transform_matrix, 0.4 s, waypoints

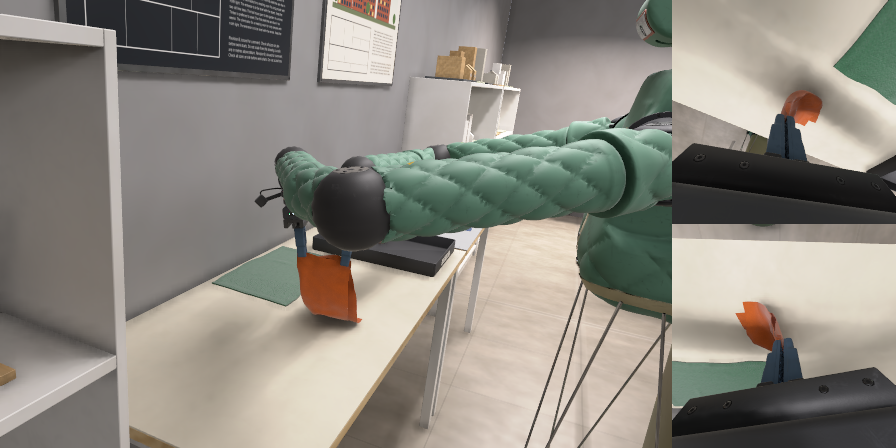R 674 156 198, 5 2 -100, -25 97 0, 3. L 774 189 207, -16 -4 -99, 28 -96 0, 2. Base. Camera 246 1229 618, 38 -88 -28, -91 -42 8
right matrix: -0.967 -0.248 0.053 0.674 -0.247 0.969 0.016 0.156 -0.055 0.002 -0.998 0.198; gripper: 0.003
left matrix: 0.948 0.275 -0.161 0.774 0.272 -0.961 -0.041 0.189 -0.166 -0.005 -0.986 0.207; gripper: 0.002
base: 0.000 0.000 0.000

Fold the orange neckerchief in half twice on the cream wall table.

right matrix: -0.779 -0.626 0.041 0.709 -0.625 0.780 0.036 0.122 -0.055 0.002 -0.998 0.245; gripper: 0.005
left matrix: 0.748 0.651 -0.130 0.787 0.642 -0.759 -0.106 0.188 -0.168 -0.004 -0.986 0.250; gripper: 0.000
